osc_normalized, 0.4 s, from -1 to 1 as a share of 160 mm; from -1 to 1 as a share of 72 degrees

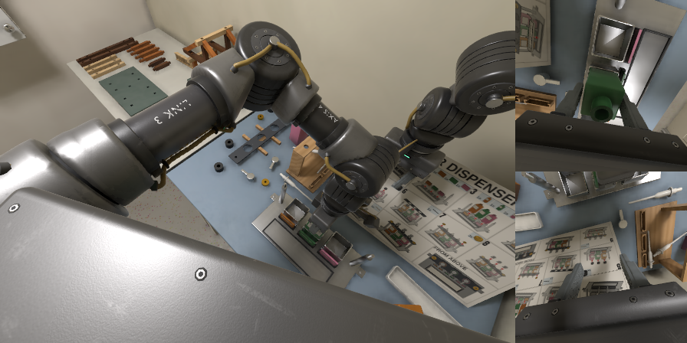R 473 -212 218, 1 0 -100, 47 88 0, 62. L 351 -96 97, 0 1 -100, -88 47 0, 60. Base. Camera 116 20 677, 50 15 -85, 29 -96 0

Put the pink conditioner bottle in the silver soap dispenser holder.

[0.000, 0.000, 0.000, 0.000, 0.000, 0.000, -0.13, -0.001, 0.205, 0.469, 0.000, 0.000, 0.000, -0.08, 0.000, 0.000, 0.000]
